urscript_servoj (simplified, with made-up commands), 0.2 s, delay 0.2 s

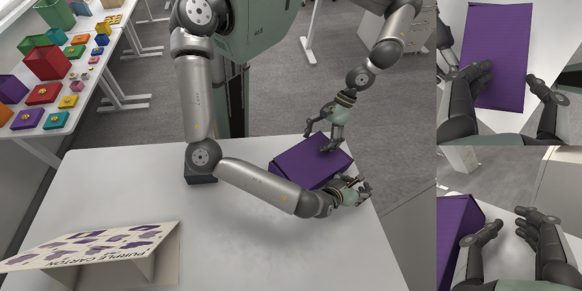R joints 44 34 -61 72 -45 19 119, 591 -35 845, 14 86 -49, 99 -17 0, 20, tips 0 -20 145, 23 18 146, 0 18 147, -23 18 146. L joints 63 37 -82 117 -58 -13 150, 409 -26 911, 0 -56 -83, -99 11 -7, 59, tips 0 39 145, 23 -37 147, 0 -38 147, -23 -50 146. Torso joints 784. Base. Camera 590 -530 1566, -51 29 -81, 63 77 -11
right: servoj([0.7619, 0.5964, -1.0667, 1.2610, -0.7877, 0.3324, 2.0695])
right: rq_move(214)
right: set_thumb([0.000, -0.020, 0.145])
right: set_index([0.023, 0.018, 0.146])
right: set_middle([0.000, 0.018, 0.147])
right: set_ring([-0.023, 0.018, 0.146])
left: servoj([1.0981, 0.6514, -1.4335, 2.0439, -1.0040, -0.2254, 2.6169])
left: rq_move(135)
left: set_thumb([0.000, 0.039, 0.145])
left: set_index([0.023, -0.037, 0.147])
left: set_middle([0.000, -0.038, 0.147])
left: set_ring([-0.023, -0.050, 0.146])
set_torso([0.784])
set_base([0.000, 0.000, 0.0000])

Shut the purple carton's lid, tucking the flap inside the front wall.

right: servoj([0.7615, 0.5974, -1.0659, 1.2634, -0.7879, 0.3315, 2.0704])
right: set_thumb([0.000, -0.019, 0.145])
right: set_ring([-0.023, 0.019, 0.146])
left: servoj([1.0889, 0.6352, -1.4252, 1.9653, -1.0269, -0.1103, 2.6334])
left: rq_move(126)
left: set_thumb([0.000, 0.042, 0.145])
left: set_index([0.023, -0.040, 0.147])
left: set_middle([0.000, -0.040, 0.147])
left: set_ring([-0.023, -0.037, 0.146])
set_base([0.000, 0.000, 0.0003])
